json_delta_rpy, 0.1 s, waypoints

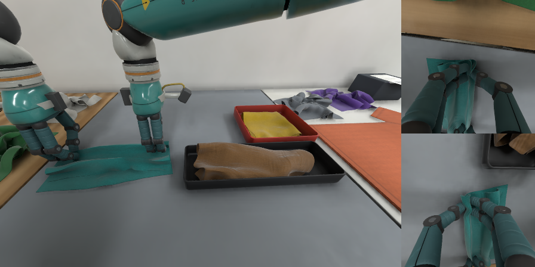R 449 101 19, -7 0 -100, -99 -12 7, 6, tips 0 -13 147, 12 11 148, -12 9 147. L 420 293 19, -7 -1 -100, 99 13 -7, 1, tips 0 12 146, 12 -6 147, -12 -7 147. Base. Head 0 38. Camera 194 0 248, 79 0 -62, 0 -100 0

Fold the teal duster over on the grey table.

{"right": {"position": {"x": -1.1, "y": 0.0, "z": -3.0}, "rotation": {"roll": -0.1, "pitch": 0.3, "yaw": 0.0}, "grip": 0.00, "thumb": {"thumb_x": 0.0, "thumb_y": 1.0, "thumb_z": -0.7}, "index": {"index_x": 0.0, "index_y": -2.0, "index_z": -1.0}, "middle": {"middle_x": 0.0, "middle_y": -7.0, "middle_z": 0.0}}, "left": {"position": {"x": -1.0, "y": 1.3, "z": -2.9}, "rotation": {"roll": 0.1, "pitch": 0.3, "yaw": 0.0}, "grip": 0.00, "thumb": {"thumb_x": 0.0, "thumb_y": 0.3, "thumb_z": -1.4}, "index": {"index_x": 0.0, "index_y": 1.0, "index_z": -1.0}, "middle": {"middle_x": 0.0, "middle_y": 5.1, "middle_z": -0.2}}, "base": {"forward": -0.1, "left": 0.1, "turn_left": 0.0}, "head": {"pan": -0.5, "tilt": 0.0}}
